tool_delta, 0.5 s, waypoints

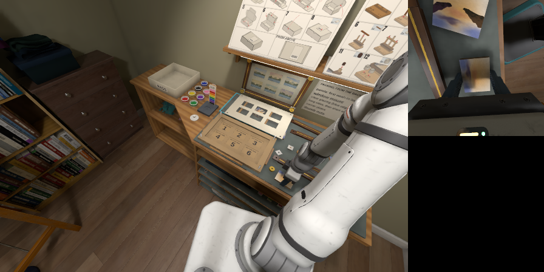R 386 680 281, 0 100 -1, -64 0 -77, 57. Base. Camera 1526, 0 78 62, 100 0 0

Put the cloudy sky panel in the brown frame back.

R421473463501500499492 B500500500
